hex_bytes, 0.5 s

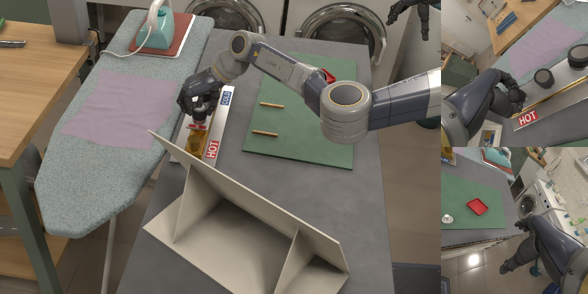R 561 693 1293, 0 100 0, -67 0 74, 96, tips 15 -12 123, 21 106 124, 4 106 125, -13 107 122, -28 104 102. L -28 785 1008, 0 100 0, 99 0 -16, 31, tips 15 -23 124, 24 -69 125, 6 -70 125, -10 -40 64, -21 -39 57. Base. Camera 893, 2 67 74, 100 -3 0

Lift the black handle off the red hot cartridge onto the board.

8027FE7FF8008008000008008008008008008008008008008008008008008008007FA888614800800800D487F57E67FA80181A7FC80281B7FD8017FF7C58017F87D3800800800
